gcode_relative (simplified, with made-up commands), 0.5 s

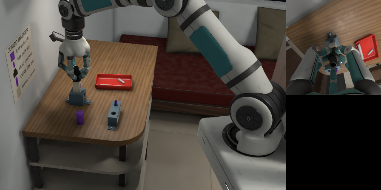R 496 -497 127, 0 0 -100, -99 11 0, 24, tips 0 -20 146, 19 -6 147, 12 16 146, -12 16 146, -19 -6 146. Camera 522 640 813, -20 -80 -57, -98 21 5

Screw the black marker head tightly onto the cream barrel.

G91 G1 X0.6 Y-0.3 Z-0.2 A0.0 B0.0 C-27.8 S9.5
